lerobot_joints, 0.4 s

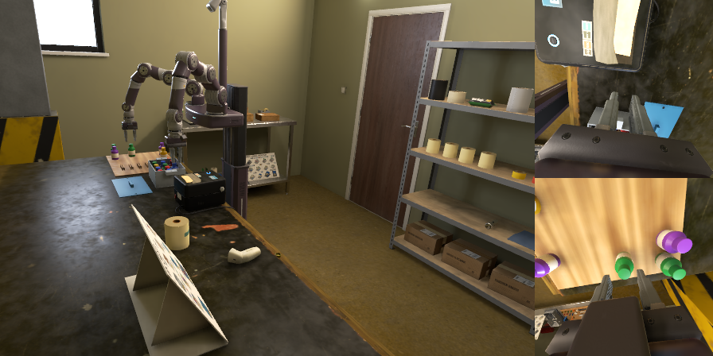R joints 30 69 -5 94 0 22 -120, 443 -410 1008, 0 0 -100, 100 -1 0, 46. L joints 35 41 14 110 0 16 -125, 358 394 1082, 0 0 -100, 100 -1 0, 22. Torso joints 950. Base. Camera 833 2115 1622, -48 -81 -33, -87 49 5
{"right_j1.pos": 30.2, "right_j2.pos": 68.7, "right_j3.pos": -4.8, "right_j4.pos": 93.8, "right_j5.pos": 0.4, "right_j6.pos": 22.4, "right_j7.pos": -120.2, "right_grip.pos": 48, "left_j1.pos": 34.8, "left_j2.pos": 41.0, "left_j3.pos": 13.6, "left_j4.pos": 109.6, "left_j5.pos": -0.5, "left_j6.pos": 15.7, "left_j7.pos": -125.1, "left_grip.pos": 24, "t1.pos": 950.2, "forward.pos": 0.0, "left.pos": 0.0, "turn_left.pos": 0.0}

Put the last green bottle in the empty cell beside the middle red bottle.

{"right_j1.pos": 30.2, "right_j2.pos": 68.9, "right_j3.pos": -4.8, "right_j4.pos": 93.4, "right_j5.pos": -0.2, "right_j6.pos": 22.3, "right_j7.pos": -119.7, "right_grip.pos": 48, "left_j1.pos": 34.8, "left_j2.pos": 41.0, "left_j3.pos": 13.7, "left_j4.pos": 109.6, "left_j5.pos": -0.6, "left_j6.pos": 15.7, "left_j7.pos": -125.0, "left_grip.pos": 24, "t1.pos": 950.2, "forward.pos": 0.0, "left.pos": 0.0, "turn_left.pos": 0.0}
